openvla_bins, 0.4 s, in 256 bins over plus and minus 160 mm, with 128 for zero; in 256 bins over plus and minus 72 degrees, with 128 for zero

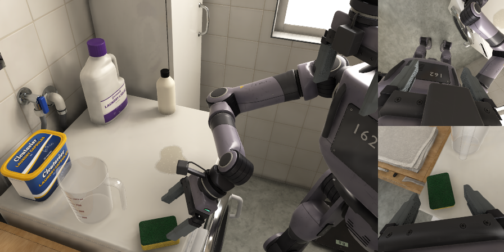R -44 219 766, -70 61 37, -18 -65 74, 94. L 260 -61 531, 0 76 65, -43 -59 68, 94. Camera 1589, 0 -76 -65

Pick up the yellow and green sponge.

128 132 126 127 127 128 254 128 128 128 128 128 128 255
